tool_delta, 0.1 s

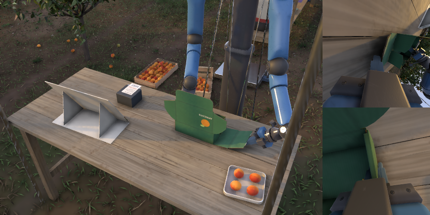R 84 1099 1298, -21 92 -33, -85 0 53, 13. L 407 1086 1099, -64 67 39, -57 -75 35, 0. Base. Camera 1120, -2 61 79, 100 3 0

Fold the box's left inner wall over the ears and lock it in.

R499501507500502501491 L502521493501503500540 B500500500
